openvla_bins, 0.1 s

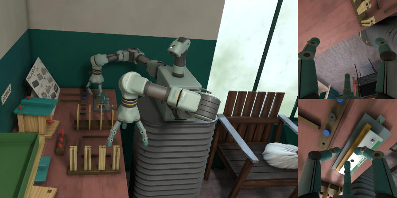R -362 -37 1976, -13 89 44, 98 5 20, 40, tips 0 -29 146, 24 14 145, -24 14 145. L -90 153 1162, -10 89 44, -18 -45 87, 142, tips 0 82 147, 71 -41 147, -71 -41 147. Base. Camera 946, 10 -89 -44

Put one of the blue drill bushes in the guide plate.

114 131 130 128 129 127 66 128 128 128 128 128 128 128 128 128 128 128 128 128 128 128 255 128 128 128 128 128 128 128 128 128 128 128 128
